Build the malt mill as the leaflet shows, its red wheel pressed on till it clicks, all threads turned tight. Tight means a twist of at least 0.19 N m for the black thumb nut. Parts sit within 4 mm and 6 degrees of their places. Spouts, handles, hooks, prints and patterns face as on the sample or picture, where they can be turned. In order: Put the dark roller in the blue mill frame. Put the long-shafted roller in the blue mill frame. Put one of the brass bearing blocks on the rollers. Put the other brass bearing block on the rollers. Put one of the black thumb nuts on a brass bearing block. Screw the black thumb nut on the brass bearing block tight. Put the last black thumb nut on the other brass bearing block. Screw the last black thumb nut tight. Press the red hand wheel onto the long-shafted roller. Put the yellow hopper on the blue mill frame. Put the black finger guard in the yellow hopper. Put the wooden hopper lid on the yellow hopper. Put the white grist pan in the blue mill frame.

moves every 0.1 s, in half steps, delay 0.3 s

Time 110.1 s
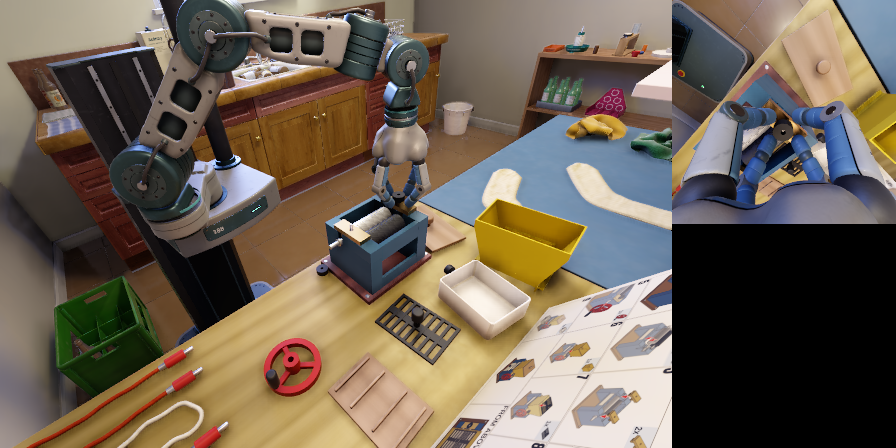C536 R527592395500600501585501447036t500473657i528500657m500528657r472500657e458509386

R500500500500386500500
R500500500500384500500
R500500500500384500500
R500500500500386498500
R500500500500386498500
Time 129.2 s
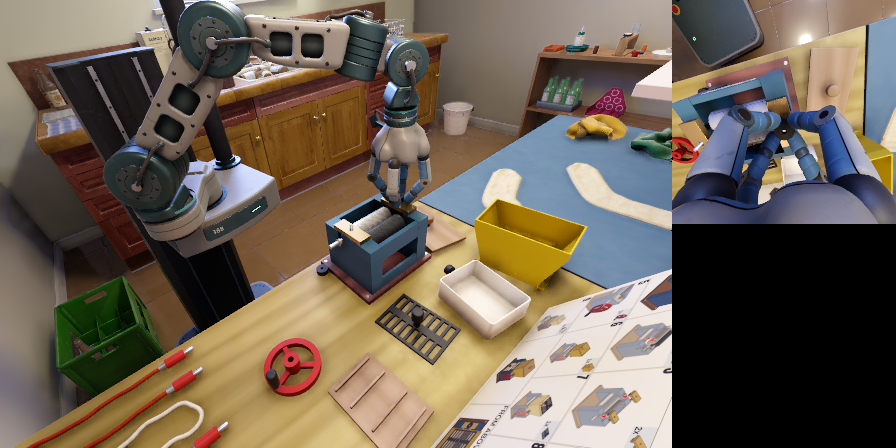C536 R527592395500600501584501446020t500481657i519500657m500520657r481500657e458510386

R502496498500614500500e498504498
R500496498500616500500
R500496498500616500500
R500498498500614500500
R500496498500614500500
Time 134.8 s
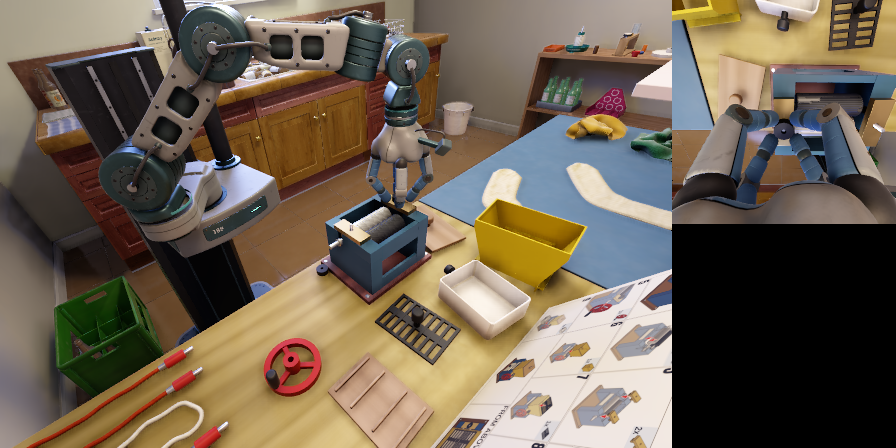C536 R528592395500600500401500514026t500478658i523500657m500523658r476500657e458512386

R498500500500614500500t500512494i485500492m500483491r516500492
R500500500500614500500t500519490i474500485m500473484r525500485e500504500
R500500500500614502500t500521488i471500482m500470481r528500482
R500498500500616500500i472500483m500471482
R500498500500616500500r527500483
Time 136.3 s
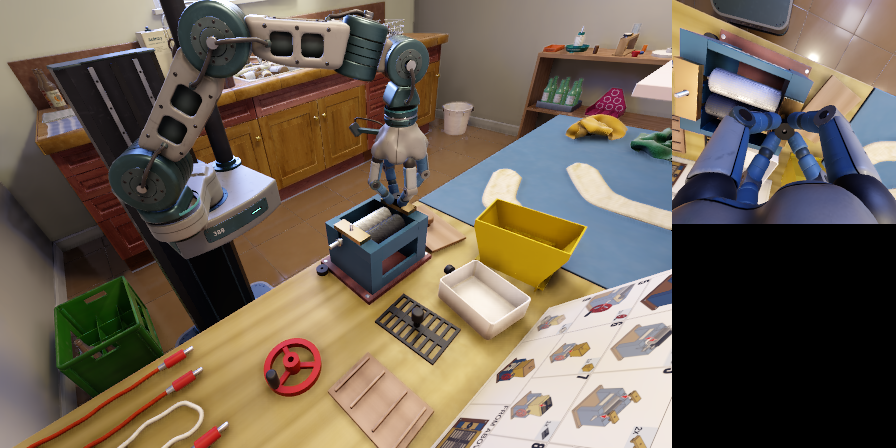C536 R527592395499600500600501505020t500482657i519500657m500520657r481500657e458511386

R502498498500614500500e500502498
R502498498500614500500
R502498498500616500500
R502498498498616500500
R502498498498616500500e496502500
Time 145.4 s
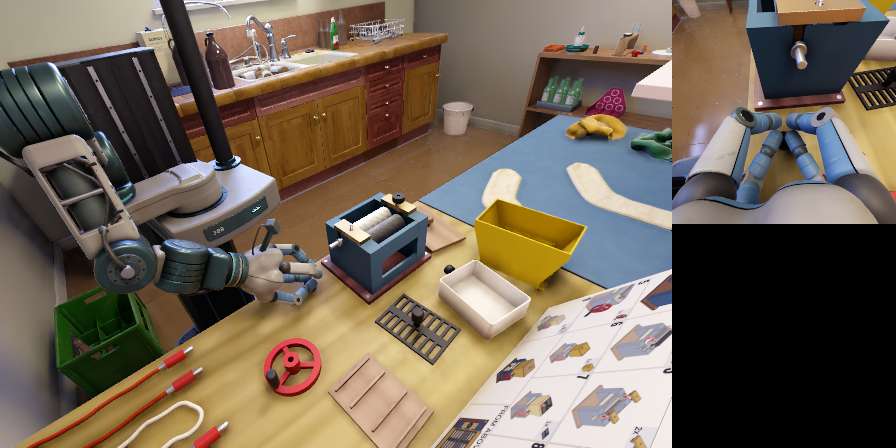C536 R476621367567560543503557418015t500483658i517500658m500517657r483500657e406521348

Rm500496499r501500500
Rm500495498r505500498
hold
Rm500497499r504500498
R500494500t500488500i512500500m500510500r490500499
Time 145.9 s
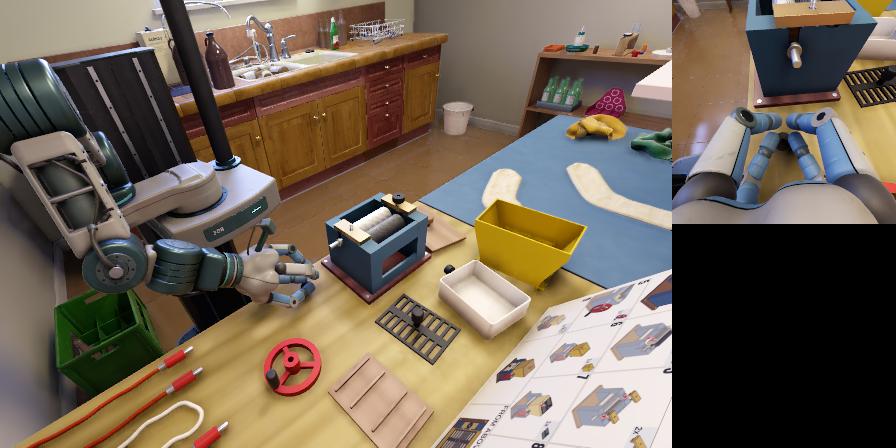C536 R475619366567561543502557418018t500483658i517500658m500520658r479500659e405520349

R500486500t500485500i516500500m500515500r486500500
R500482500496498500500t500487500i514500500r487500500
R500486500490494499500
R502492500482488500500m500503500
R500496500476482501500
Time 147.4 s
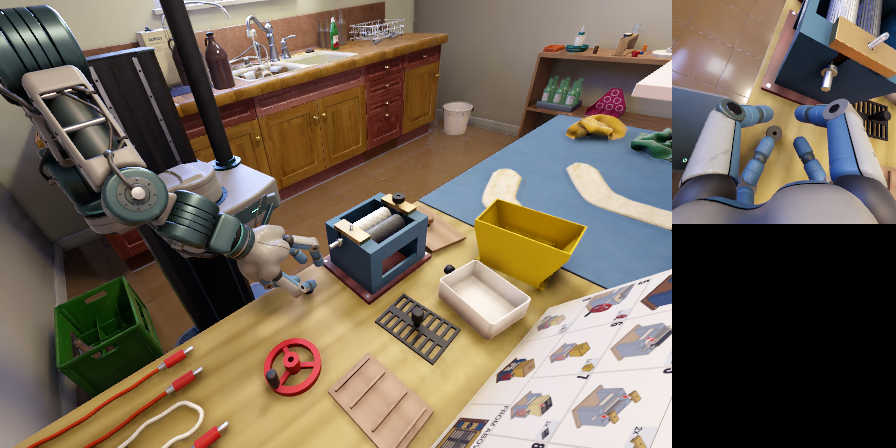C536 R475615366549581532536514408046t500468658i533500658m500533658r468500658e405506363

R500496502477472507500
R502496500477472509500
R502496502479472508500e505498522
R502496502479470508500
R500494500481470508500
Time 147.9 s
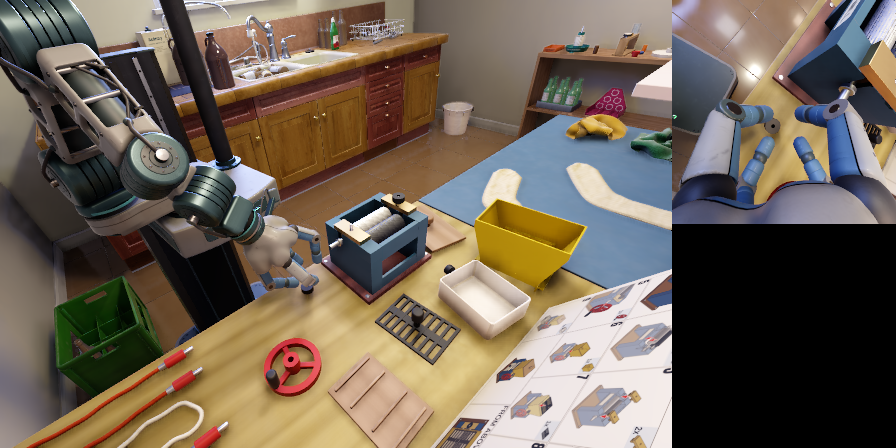C536 R475614366537590524558498419046t500468658i533500658m500533658r468500658e407503369

R502496502481470508500
R502496500481470508500
R500496502481468510500
R500496502483468512500
R502496502485468512500
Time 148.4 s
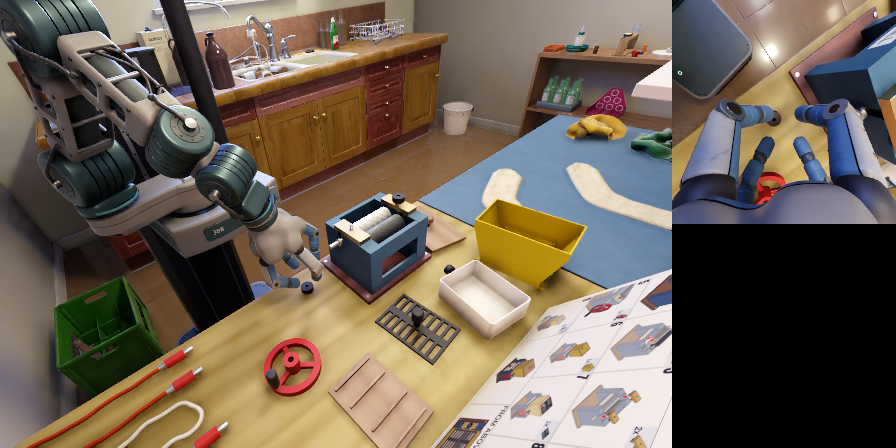C536 R475613366525596516579490439046t500468658i533500658m500533658r468500658e409502373

R500496500485468512500
R500496500485468512500
R502496502487470512500
R500498502487472512500
R500498502489474511500
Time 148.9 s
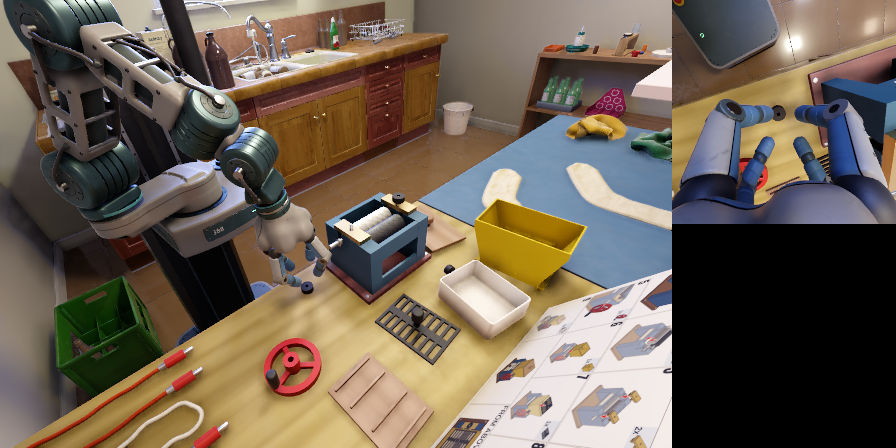C536 R474612366511599507594492466046t500468658i533500658m500533658r468500658e414501375

R500498502493480511500
R500498500495486509500
R500498500496490504500
R500498500
hold
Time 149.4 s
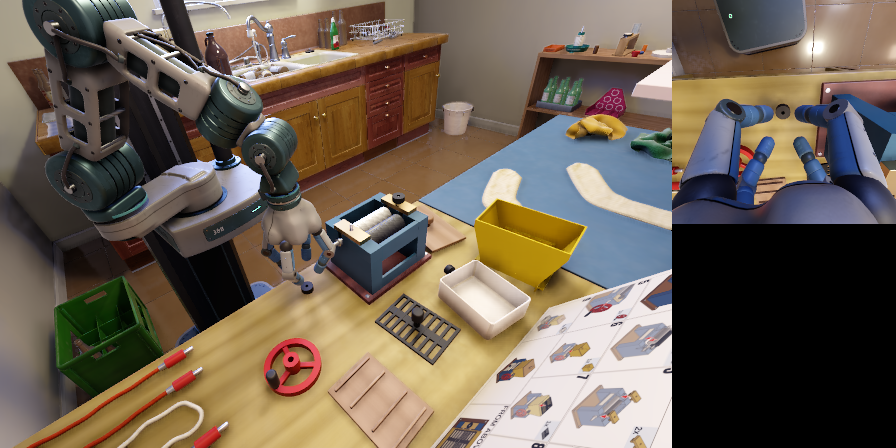C536 R474611366500600501599500488046t500468658i533500658m500533658r468500658e418501376

hold
hold
R500514500
R500530500
R500544500
R500552502
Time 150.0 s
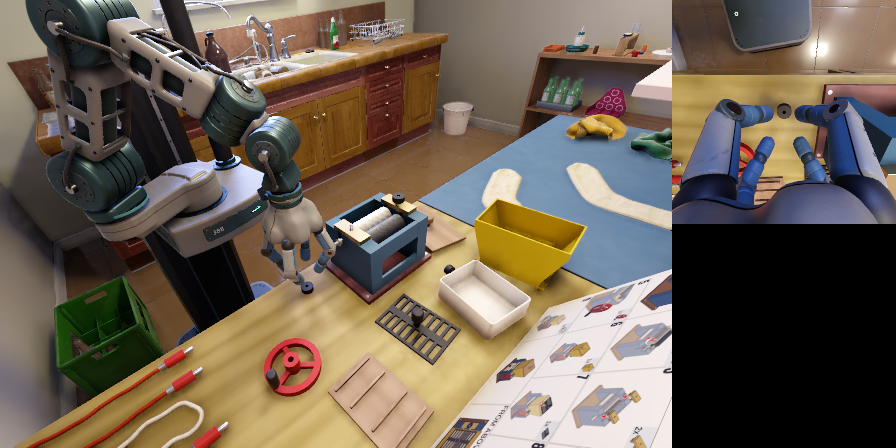C536 R474612366500600500599500489046t500468658i533500658m500533658r468500658e419502376

R500548502
R500540500
R500526498
R500516500
R500508500
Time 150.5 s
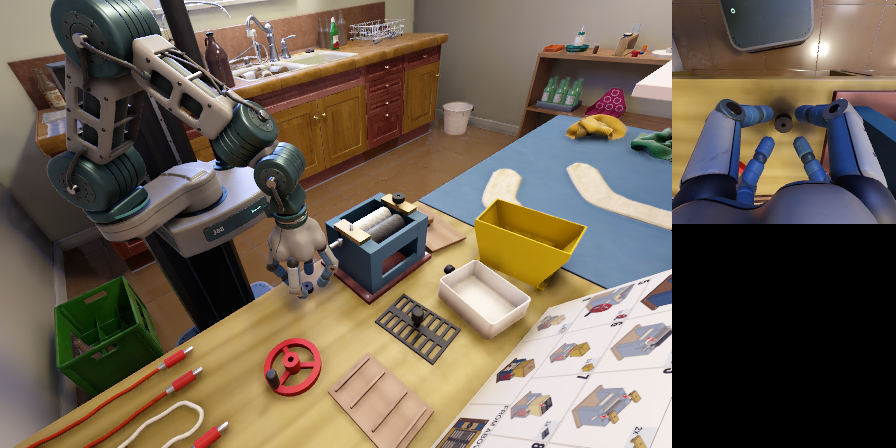C536 R474624366500600500599500489046t500468658i533500658m500533658r468500658e426506375

hold
hold
hold
Rt500506500i495500500m500494500r505500500
hold
Rt500506500i495500500m500494500r505500500
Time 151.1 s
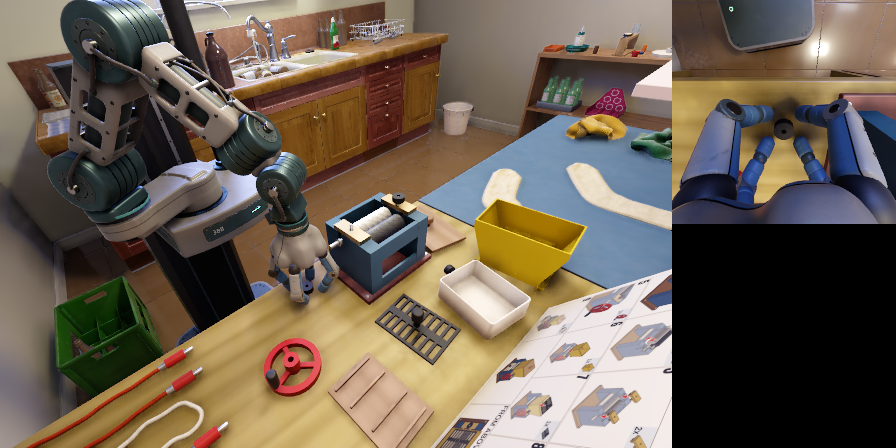C536 R474626366500600500599500489046t500468658i533500658m500533658r468500658e427507375

Rt500506500i494500500m500494500r505500500
Rt500506500i495500500m500494500r505500500
Rt500506500i495500500m500494500r505500500
Rt500506500i494500500m500494500r505500500
Rt500501500i495500500m500499500r505500500
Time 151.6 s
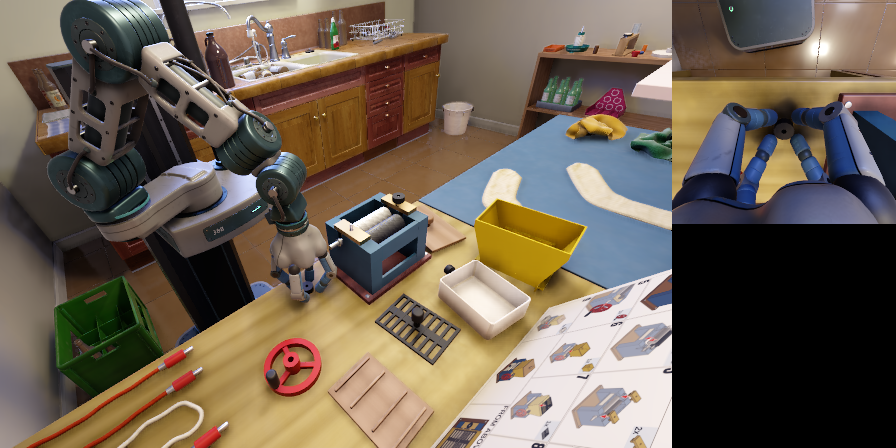C536 R474626366500600500599500489027t500478658i525500658m500523658r475500658e427507375

Rt500500499i494500500m500499499r505500500
Rt500506497i494500497m500491496r506500497
Rt500514494i483500491m500479490r517500491
Rt500521490i473500483m500470483r527500484
R500494500t500521489i471500482m500468481r529500482
R500486500
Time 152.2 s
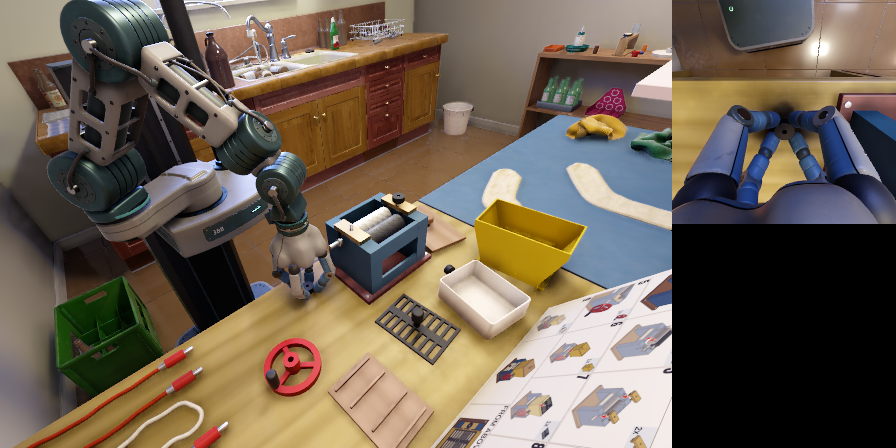C536 R474626366500600500599500489022t500481657i521500658m500522658r479500658e427507375

R500472498498500500500e481490506
R502454496498498500500m500468481e471484507
R503440492498490496500e464478506
R506434485495480495500e459474507
R507434477491472493500
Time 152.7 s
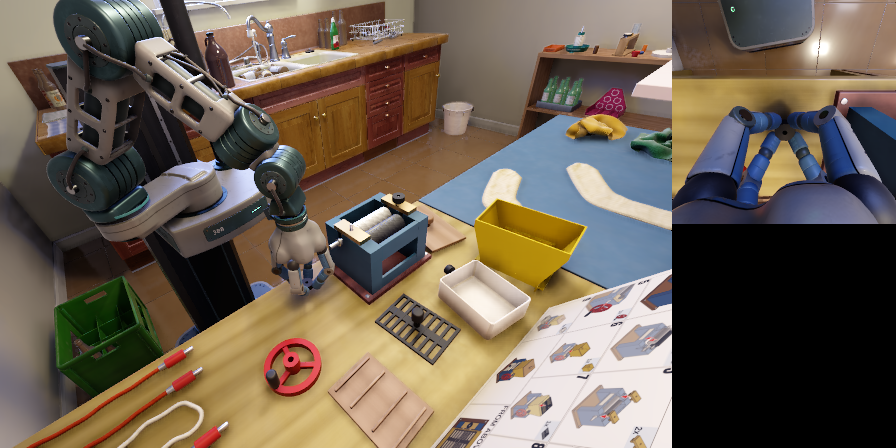C536 R474620365500600499599500490020t500482657i519500657m500521658r480500657e423505376

R509436475489466491500
R511438475489464493500
R509438475489466493500
R511438475487466495500
R513436474488464497500
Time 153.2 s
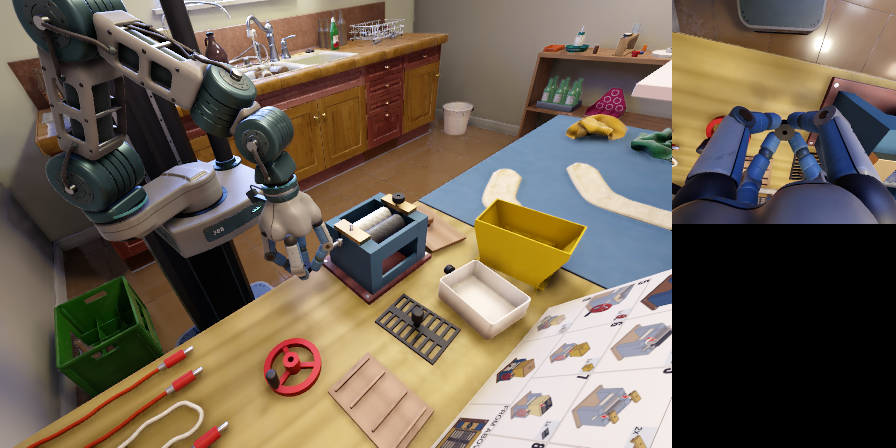C536 R477602359509599493598493519020t500482657i519500657m500521658r480500657e413499377

R521436475490464499500
R526438477492464501500
R536444482496464504500
R549454492499464506500
R559472505501464508500
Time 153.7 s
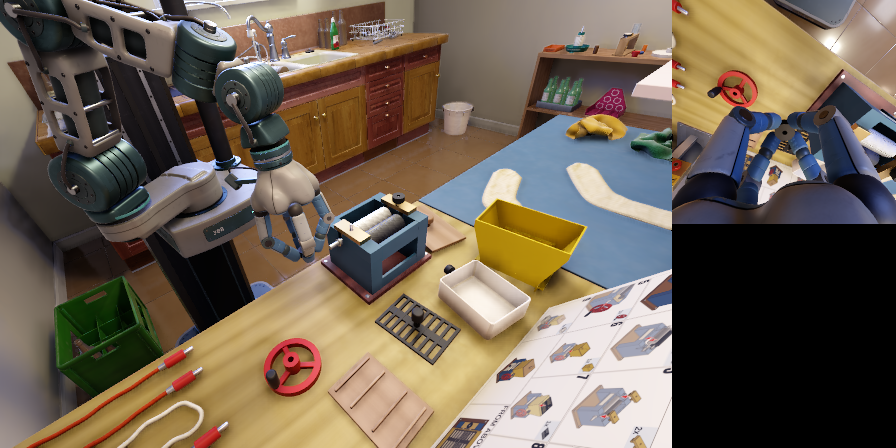C536 R481586353514598488588494547020t500482657i519500657m500521658r480500657e407495378

R561492521501464510500
R555504536503464512500
R544510549505466511500
R531514557505468511500
R519516558505470509500
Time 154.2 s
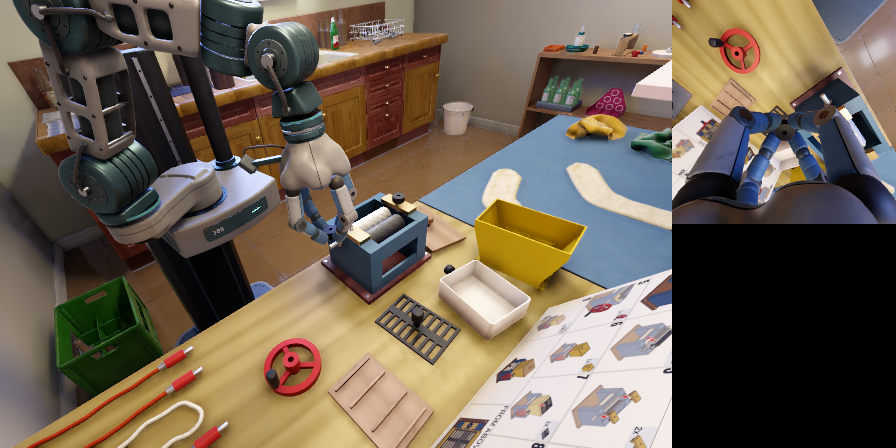C536 R496580357508599494565499576020t500482657i519500657m500521658r480500657e421498375

R513516557505474507500
R508516553505482505500e521514512
R507516540502490504500
R503516522
R503512508
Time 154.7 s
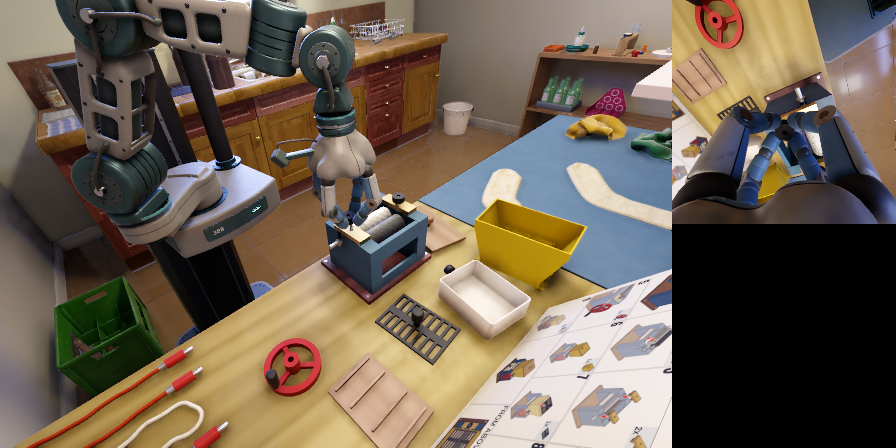C536 R500584371501600499548500588020t500482657i519500657m500521658r480500657e430500377

R500506502t500519490i472501483r528501483
R498500500502500500500i472501483r528501483
Ri472501483r528501483
R500500498i472501483r528501483
Ri472501483r528501483
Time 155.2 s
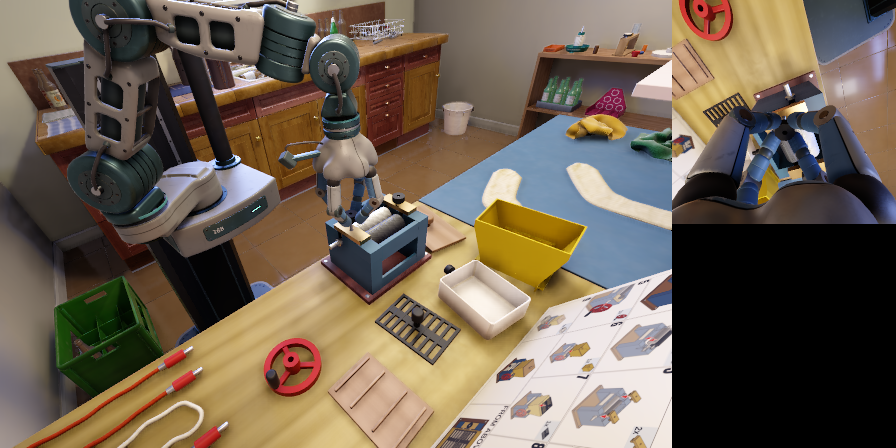C536 R501587374501600499546500589020t500482657i519500657m500521658r480500657e431501378

Ri472501483r528501483
Ri472501483r528501483
R500504500500500502500i472502482r528502482
R500508498i472502482r528502482
R500512498i472502482r528502482
R498512498i472502483r528502483
R498512498i472502483r528502483
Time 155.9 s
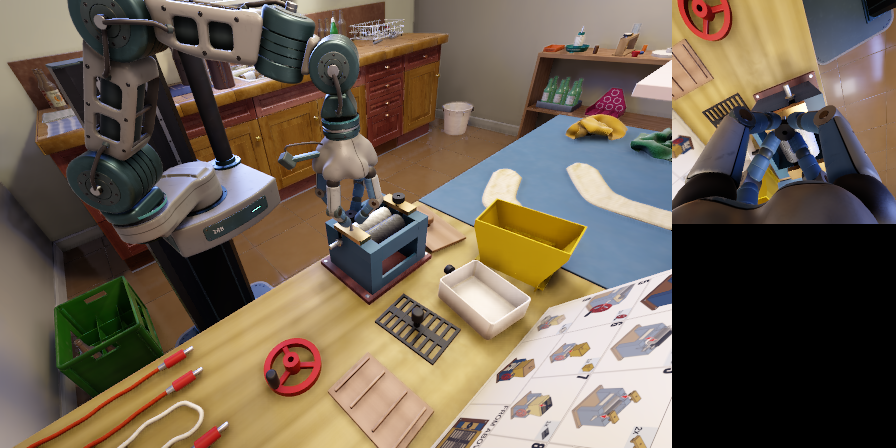C536 R501587374500600500546500589020t500482657i519500657m500521658r480500657e432501377

R500512500i472502482r528502482
R500512500i472502482r528502482
R500510500i472502482r528502482
R500506500i472502482r528502482
Ri472502483r528502483
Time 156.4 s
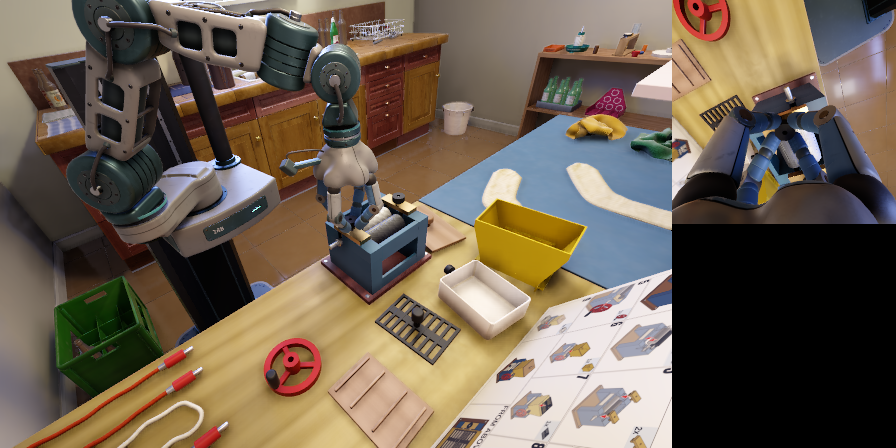C536 R501590373500600500546500589020t500482657i519500657m500521658r480500657e432502377

Ri472502483r528502482
Ri472502483r528502482
Ri472502482r528502482
R500504500500524502500t500518490i472502482r528502482
R500504500500568502500i472502482r528502482
R500504498500602500500i472502483r528502483
R500502498500614500500i472502483r528502483
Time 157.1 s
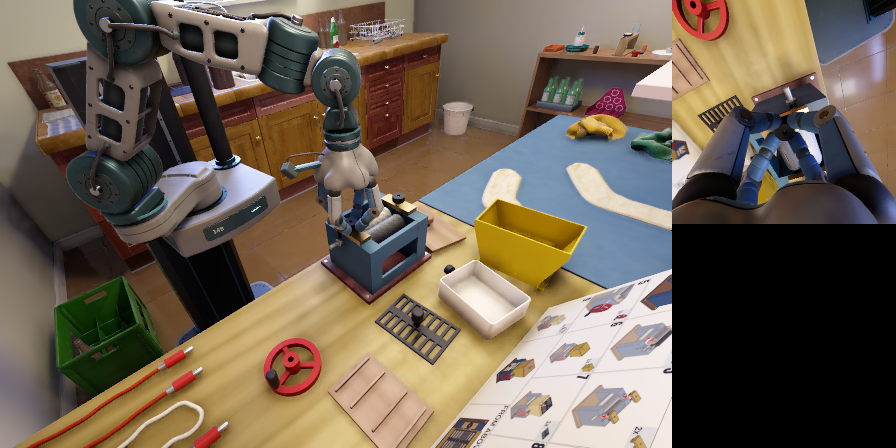C536 R501591373500600500552500586020t500482657i519500657m500521658r480500657e433502377

R500502498500614502500i472502483r528502483
R500504498500614502500i472502483r528502483
R500502498500616500500i472502483r528502483e498506500
R500502498500616500500i472502483r528502483
R502502496500616500500i472502483r528502483
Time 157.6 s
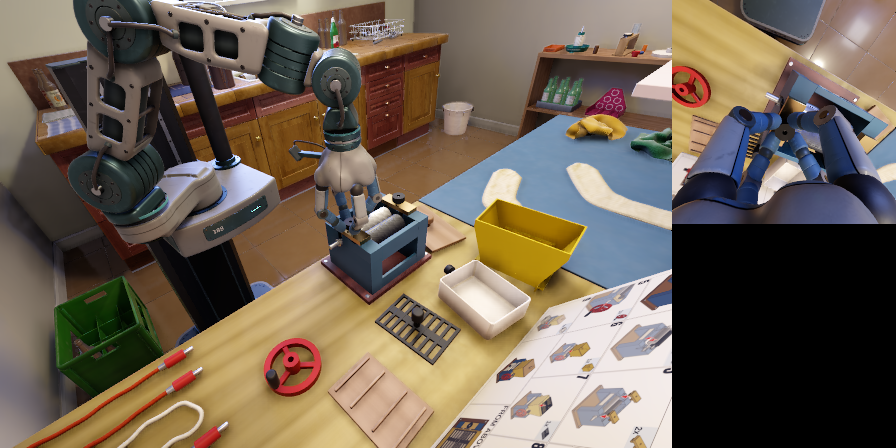C536 R501591374499600501599500516020t500482657i519500657m500521658r480500657e433502377

R502502496500614500500i471502483r528502483
R500502496502616500500i471503483r528503483
R500502496502616500500i472503483r528503483
R500502496500616500500i471503482r528503483e498504500
R499502494500616500500i471503482r528503483
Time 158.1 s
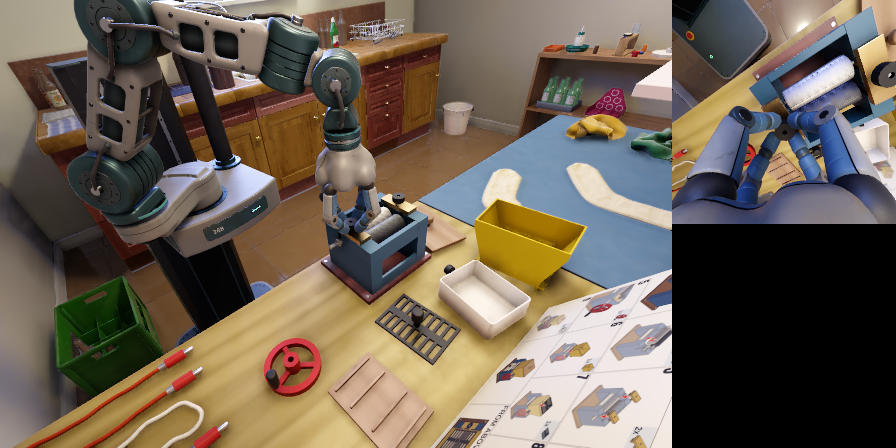C536 R501591374501600501556500417020t500482657i520500657m500521658r480500657e432502377

R499502494502614500500i471503482r528503483
R499502494502614500500i471503482r528503483
R498502496500616502500i471503482r528503483
R498502496500616502500i471503482r528503483e498504502
R497502494500616500500i471503482r528503483
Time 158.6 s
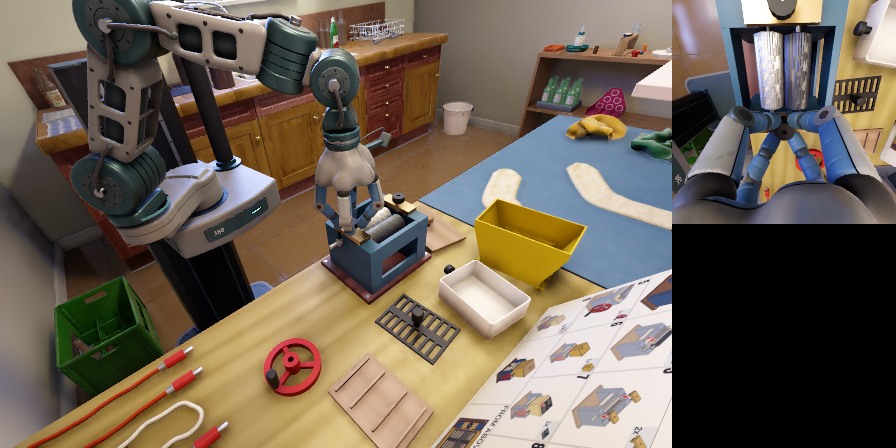C536 R501591374501600501468501405020t500481657i520500657m500520658r480500657e432502377

R498502496500616500500i472503482r528503482
R498502496500590500500i471503482r528503483
R496502496500546500500i472503482r528503483
R496502496i472503483r528503483
Ri472503483r528503483
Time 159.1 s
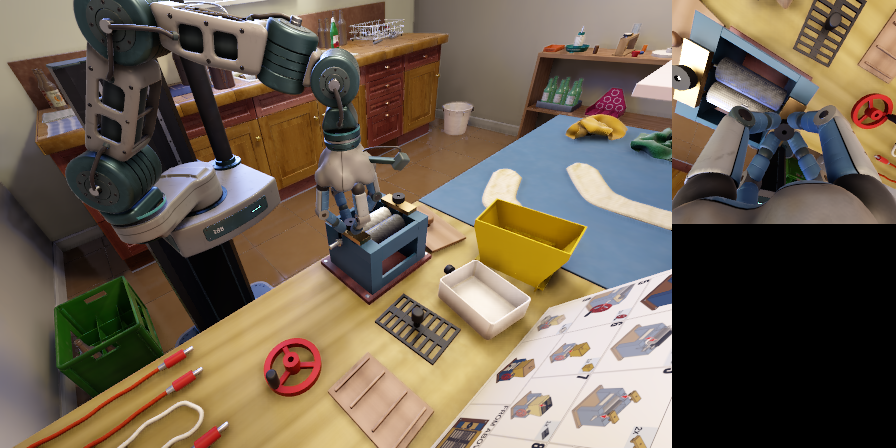C536 R501591374501600500403501478020t500481657i519500657m500520658r480500657e432502378

Ri472502483r528502483
R500500500500500500500t500519491i472502483r528502483
Ri472502483r528502483
Ri472502482r528502482
Rt500519490i472502482r528502482
Rt500516492i475502486m500473485r525502486
R498502498500498500500t500507497i489501495m500488495r511501495
R496502496500496500500t500499500i501500500m500501500r499500500
R496504496500488500500t500497500i503500500m500503500r497500500
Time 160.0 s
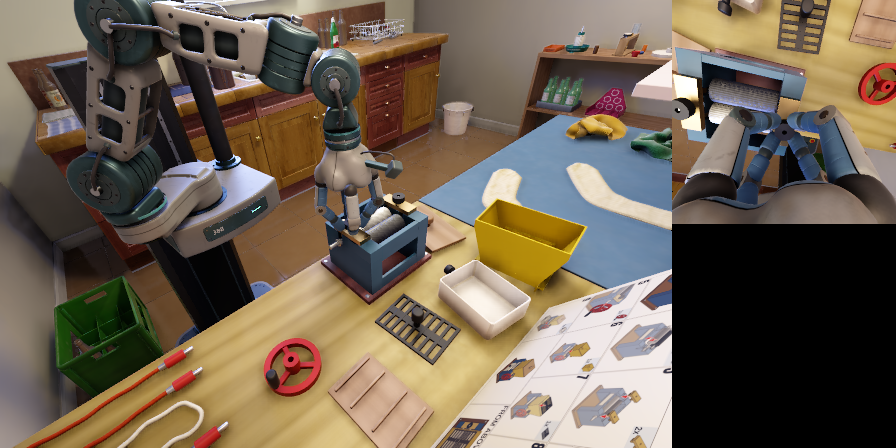C536 R501591374501600499401501489020t500481658i519500657m500521658r480500657e432502378

R496506496500480502500t500496500i505500500m500505500r496500500
R498504498500448502500t500492499i508500499m500507499r493500499
R500502500498412500500t500493499i505500500m500505500r492500500
R500500500498392500500r497500500
R500500500498386500500t500499500
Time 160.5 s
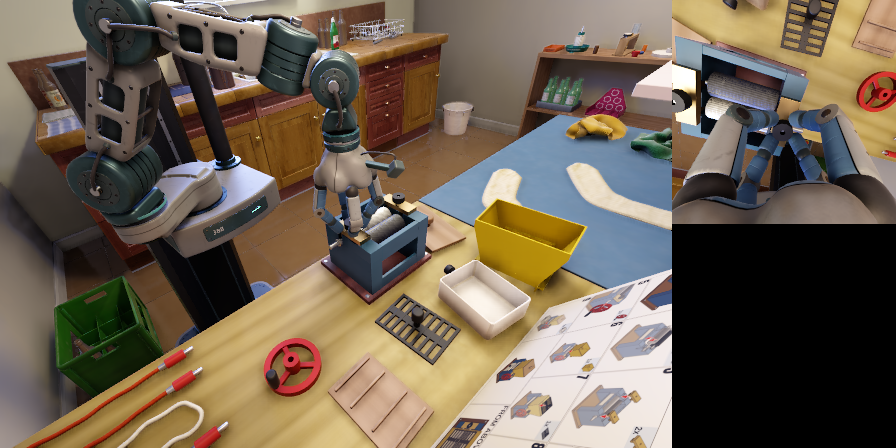C536 R501592373501600500405500469031t500476658i524500657m500525658r475500657e432502377

R500500500500386500500t500501500
R500500500498386500500
R500500500498386500500e500506502
R502500500498384500500
R500500500498384500500
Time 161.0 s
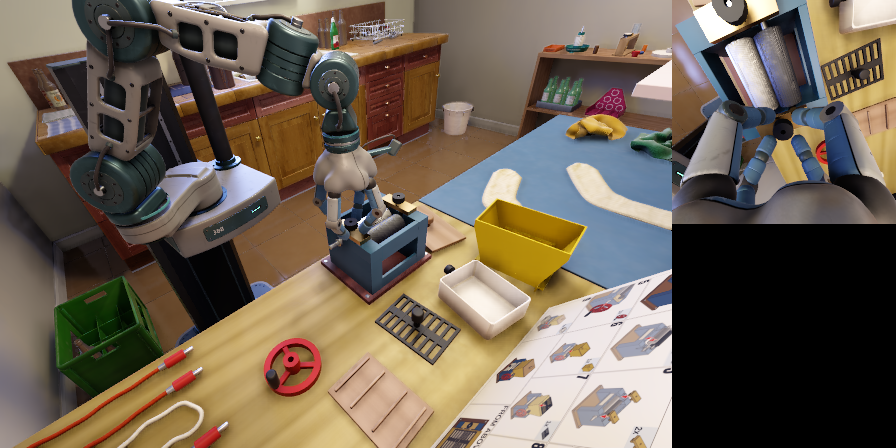C536 R500592373501600499476500403037t500472657i527500657m500528658r472500657e432501377

R500500500498386502500
R500500500498386502500
R500500500498386500500
R500500500498386500500
R500498500498386502500e498502500
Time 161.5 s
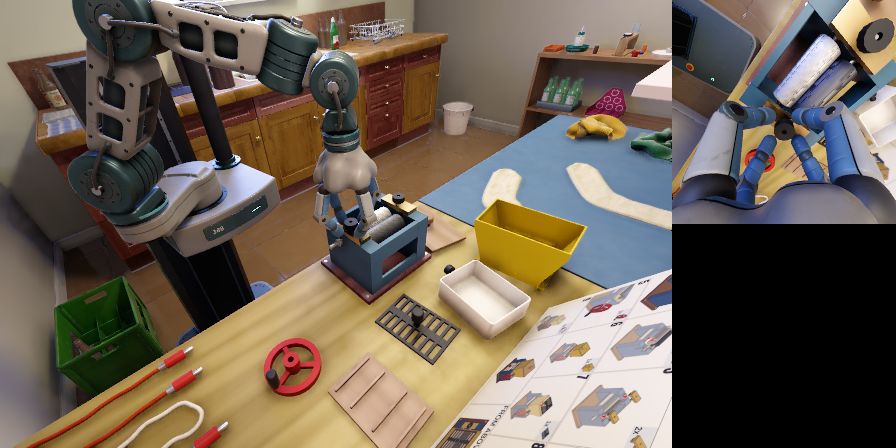C536 R501592373501600499579498438037t500472657i527500657m500528658r472500657e432501378

R500500500498386502500
R500500500498386500500
R500500500498386500500
R498500500498386502500
R500500500498384502500
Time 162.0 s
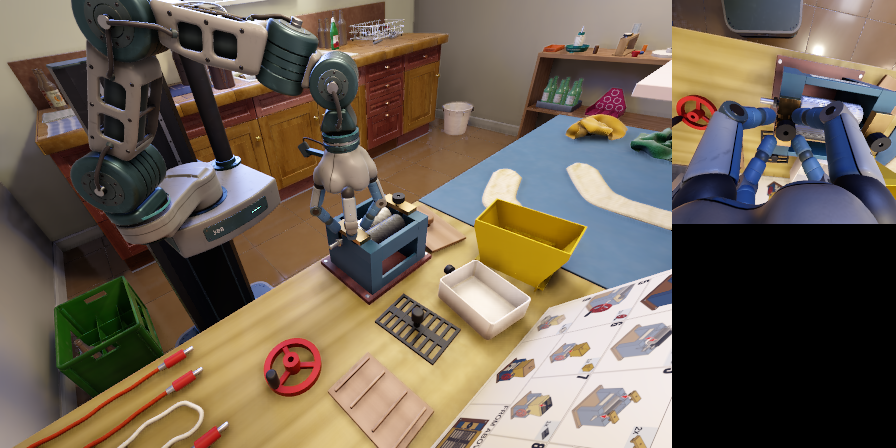C536 R501592373502600499596498527037t500472657i527500657m500528658r472500657e432501377

R500500500498384500500e498502500
R500500500498386500500
R500498500498386500500
R502500500498386500500
R500500500498386500500
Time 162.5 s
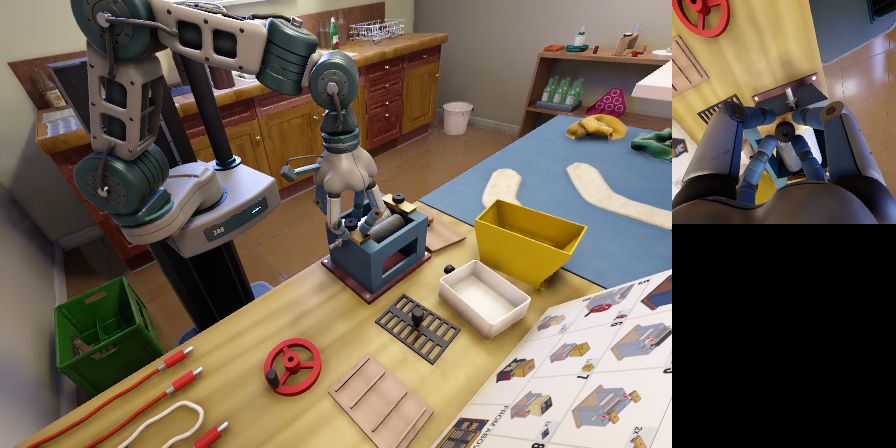C536 R500592373502600500525500597037t500472657i527500657m500528658r472500657e432501377

R498500500498386500500
R500500500498386500500
R500500500498386500500
R500500500498388500500
R500500500498422500500
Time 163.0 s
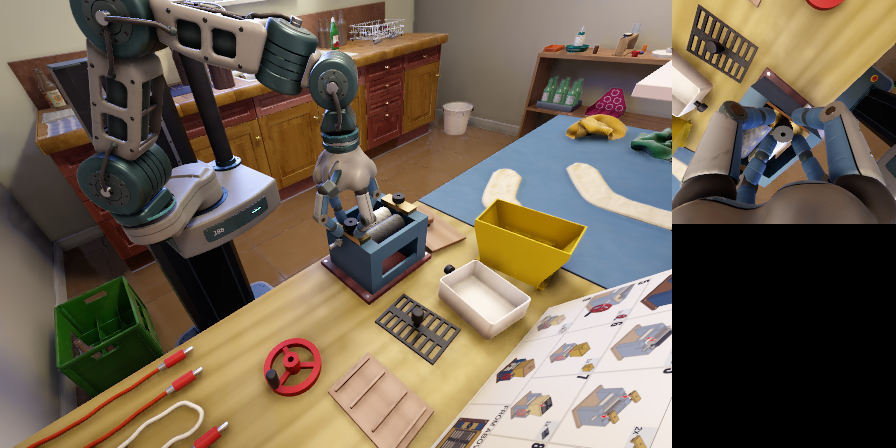C536 R501592373502600500429501571037t500472657i527500657m500528658r472500657e433500377

hold
R500500500500494500500
hold
hold
R500500500500504500500t500504500i496500500m500494499r504500500
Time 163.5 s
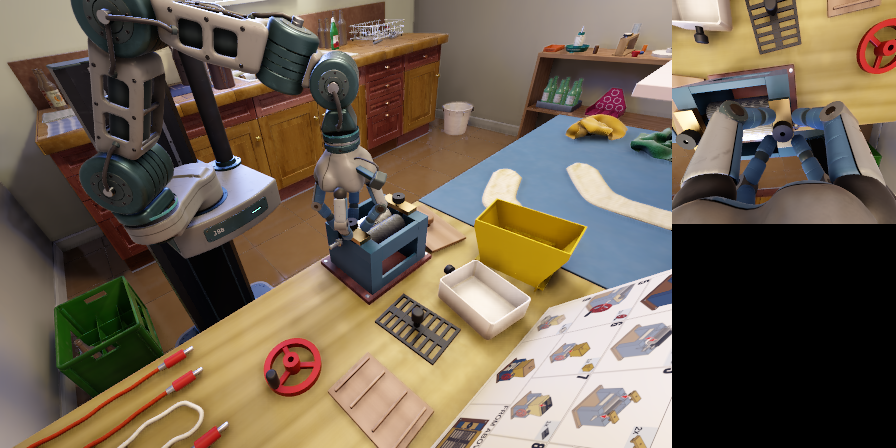C536 R501592373501600500403501522037t500472657i527500657m500528658r472500657e433500377

R500500500500508500500
R500500500500514500500t500504500i496500500r504500500
R500500500500526500500t500504500i496500500m500495500r504500500
R500500500500560500500t500504500i496500500r504500500
R500500500502592500500t500504500i496500500m500496500r504500500
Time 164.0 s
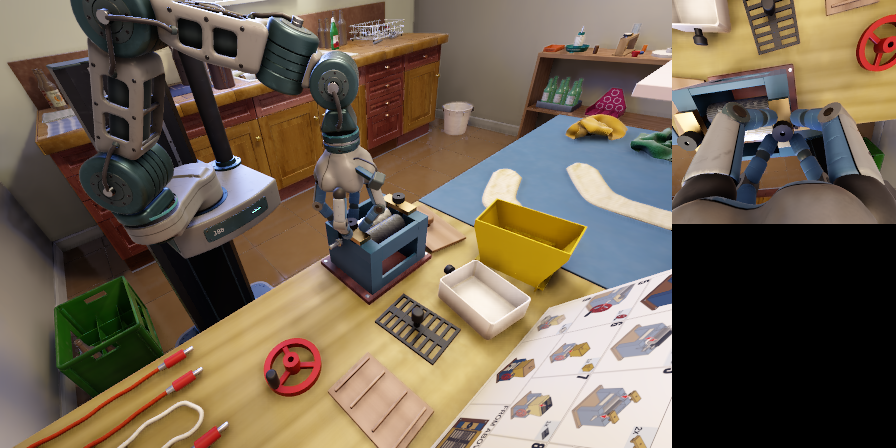C536 R501592373501600500404501528028t500476657i524500657m500523657r476500657e433500377

R500500498502610500500t500499500i496500500m500501500r499500500
R500500498502614500500t500499500i495500500
R500500500502616500500t500504498i496500498m500494497r506500497
R502500500502614500500t500512495i485500492m500482492r519500492
R502500500502614500500t500518491i475500485m500471485r529500485
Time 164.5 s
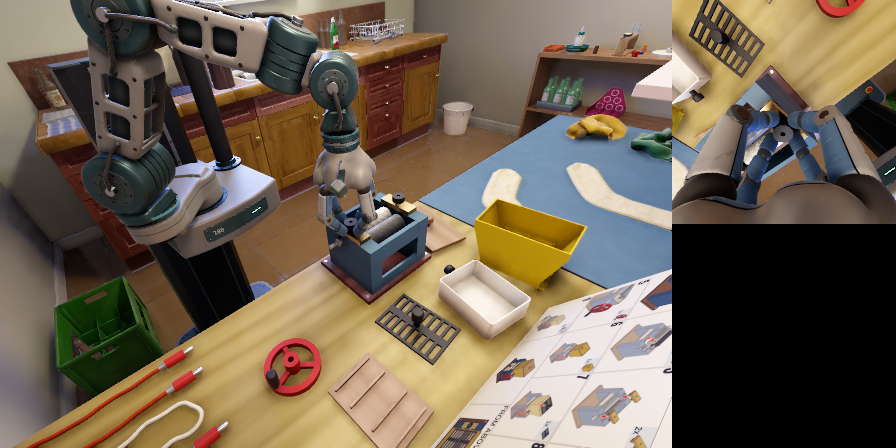C536 R500592373501600500452501588026t500477658i519500658m500522658r475500658e433499377

R502500500502614500500t500518490i472500482m500468481r531500482
R502498498502616500500t500517491r530500483
R502498498502616500500
R502498498502616500500
R502498496502614500500
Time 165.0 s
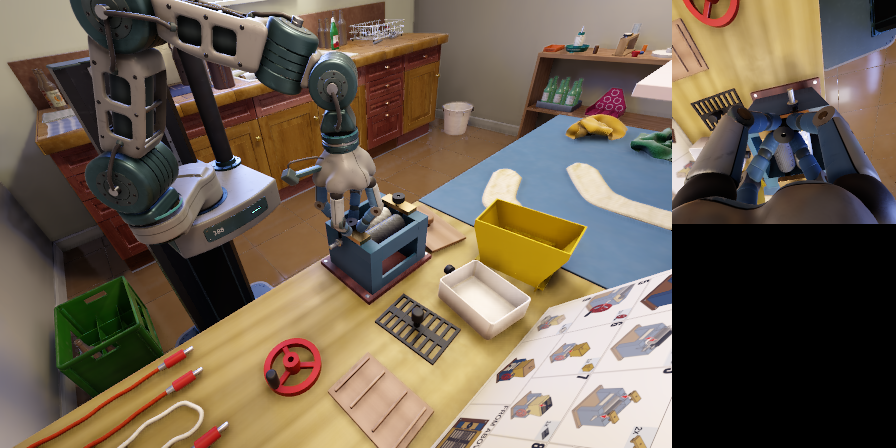C536 R500592374501600500561499580020t500482656i518500657m500521658r479500657e433499377

R502498496502614500500
R502498496502616500500
R501498494502616500500
R501498494502616500500
R499498494502616500500
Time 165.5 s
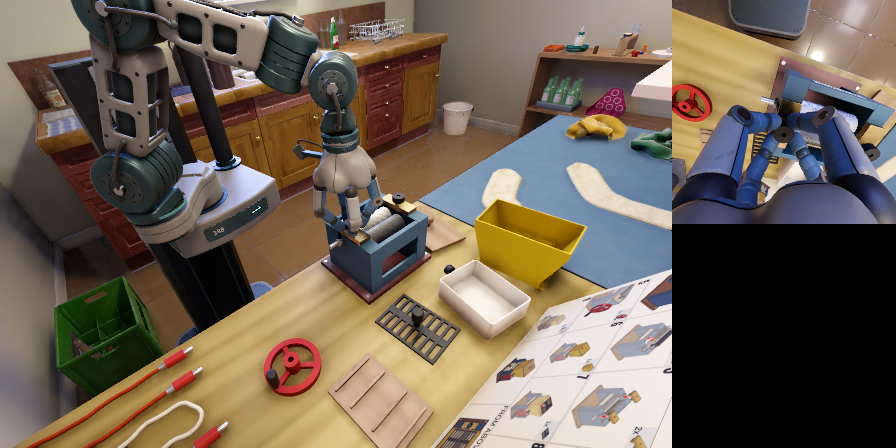C536 R500592374502600500600498499020t500482656i518500657m500521658r479500657e433498378

R499498494502616500500
R497498492502616500500
R497498492502616500500e491522493
R497498494502616500500
R495498495502616500500
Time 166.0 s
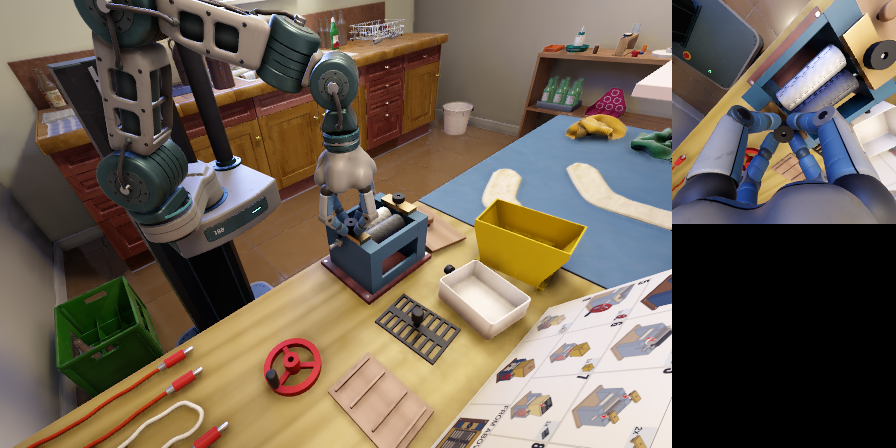C536 R501592374502600500549499413020t500482656i518500657m500521657r479500657e434497378

R497498494502616502500
R495498495502616500500
R496498496500614500500
R496498496500614500500
R496498496502616500500i473501483m501470481r529501483
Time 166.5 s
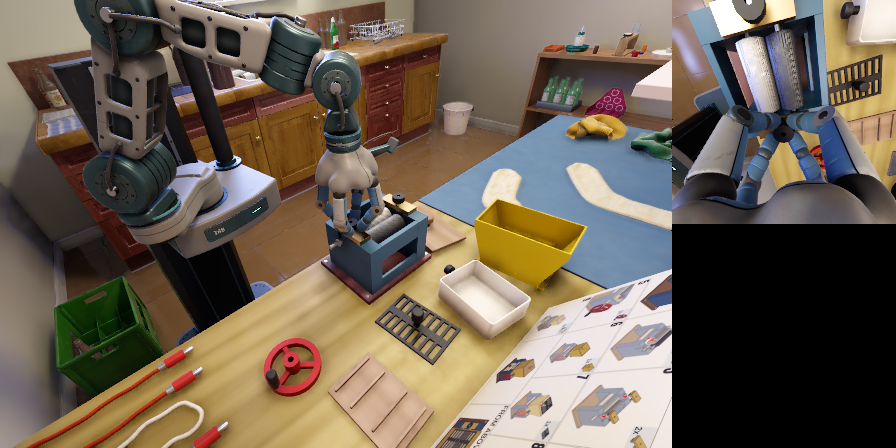C536 R501592374502600500440501420020t500481656i518500657m500520657r479500657e433500377

R496498498502608500500i473501483m501469481r529501483
R496498498500568500500i473501483m501470481r529501483
R496498498500526500500i473501483m502469481r529501482
Ri473501483m502469481r529501482
Ri473501483m502469481r529501482
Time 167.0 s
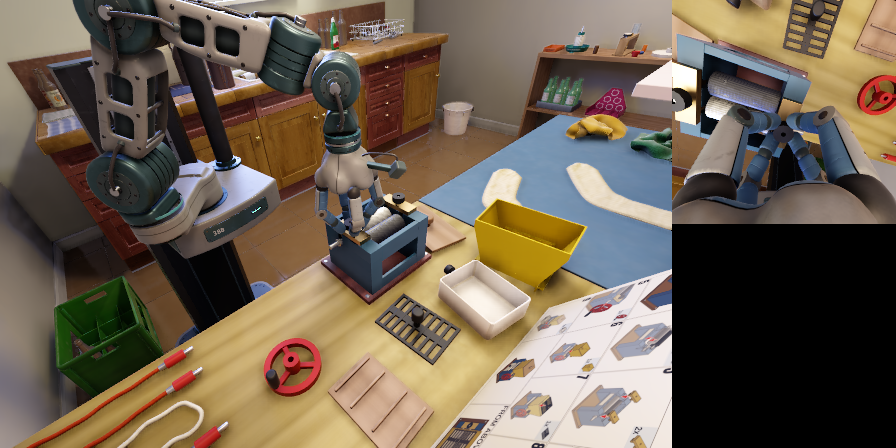C536 R501592373501600500401501489020t500481656i518500657m500520657r479500657e434499377

Ri473501483m502469481r529501482
R500500500500500500500i473501483m502469481r529501482
Ri473501483m502469481r529501482
Ri473501483m502469481r529501482
Ri473501483m502469481r529501482
R498498500500498500500t500510495i483501491m501480490r518501491
R496498500498494500500t500502500i497500499m500497499r503500499
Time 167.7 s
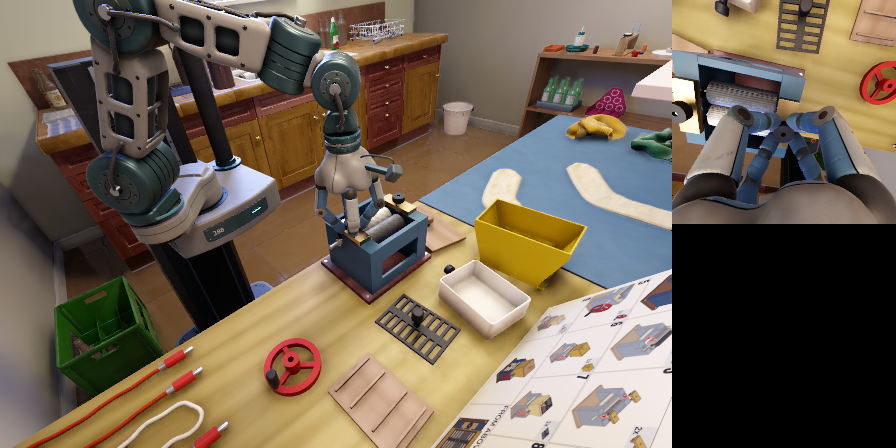C536 R501592373501600500400501490020t500481656i518500657m500520657r479500657e434499377

R496496500498490500500t500498500i502500500m500502500r498500500
R496496500500484500500t500496500i504500500m500504500r497500500
R496496500500466500500t500495499i507500499m500506499r495500499
R498498500498430500500t500494500i508500500r495500500
R500500500498400500500t500494500i505500500r497500500
R500500500498388500500t500497500
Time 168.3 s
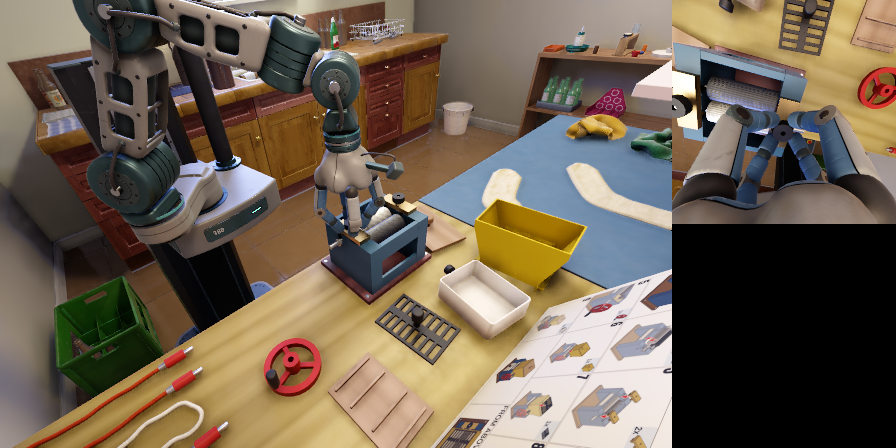C536 R501592373501600500403501476029t500476657i522500657m500524658r475500657e433499377

R500500500500386500500t500500501
R500500500500384500500
R500500500498384500500
R500500500498386498500
R500500500498386498500
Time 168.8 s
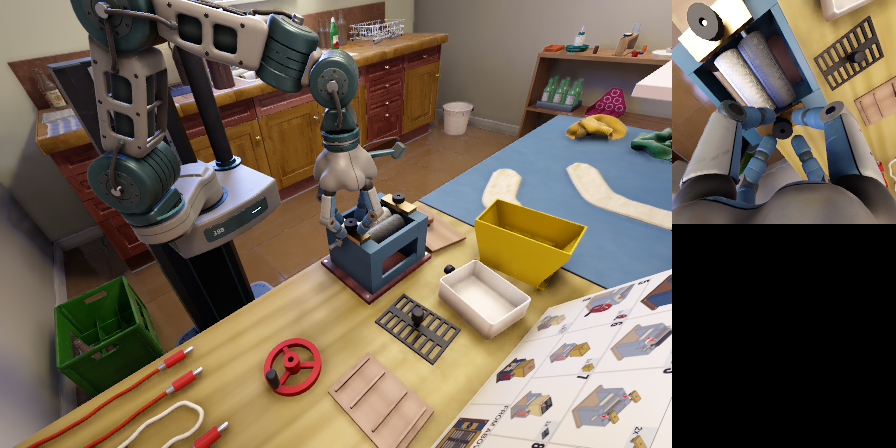C536 R501592373501600500456501410037t500472657i527500657m500528657r472500657e433498377

R500500498498386500500
R500500500498386500500e500508498
R502500500498386500500
R498500500498386500500
R500500500498386500500
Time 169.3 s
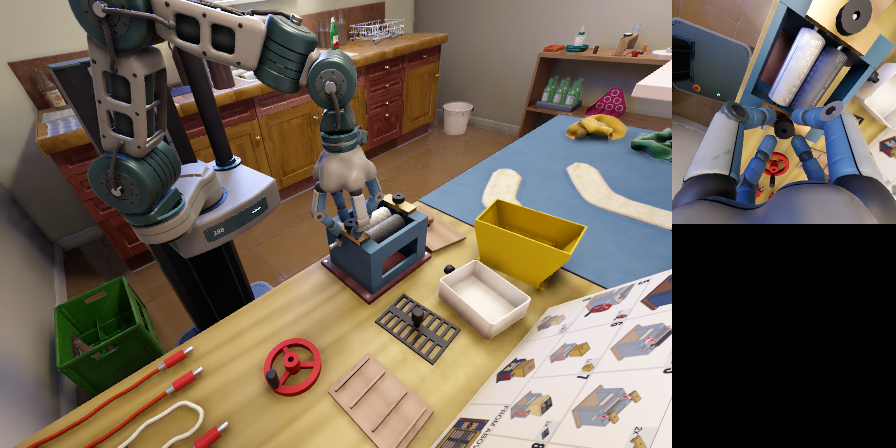C536 R501592373502600500556499417036t500473658i527500657m500528657r472500657e433499377

R500500500498386500500
R500498500498386500500
R500498500498384500500
R500500500498384500500
R500500500498386500500
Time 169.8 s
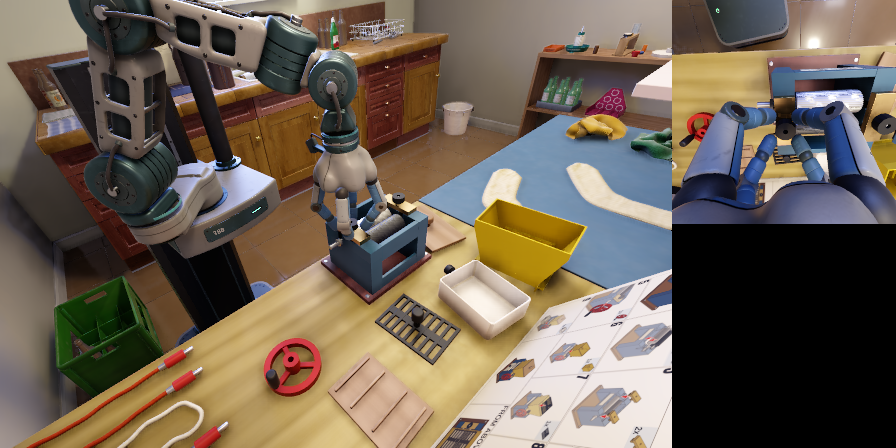C536 R501592373502600501600498506036t500473658i527500657m500528657r472500657e433499377

R500500500498386500500
R500500502498386500500e500508500
R500500500498386500500
R500500500498386500500
R502500500498386500500
